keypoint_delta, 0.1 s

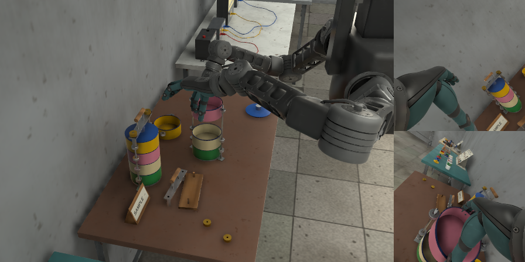R 33 875 1412, 0 100 1, -59 1 -81, 96, tips 16 -24 118, 22 110 121, 4 110 123, -12 106 122. L -41 650 1042, -41 91 11, 79 41 -46, 96, tips 15 12 123, 21 -106 124, 4 -106 125, -13 -107 122. Base. Camera 1125, -1 58 81, 100 1 0

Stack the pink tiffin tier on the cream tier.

R500514500t496525506i498474505m501483502r502491502 L500500500t500500500m500500500 B500500500
